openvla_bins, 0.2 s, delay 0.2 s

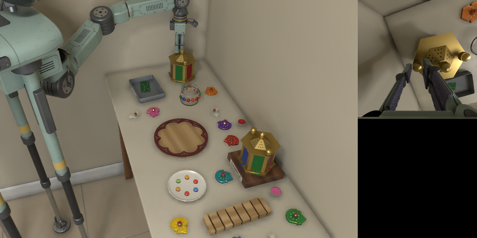R 2 -354 1714, -2 75 66, 2 66 -75, 27. Base. Camera 1775, 2 -75 -66

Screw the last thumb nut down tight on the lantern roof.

127 128 128 130 69 77 20 128 128 128
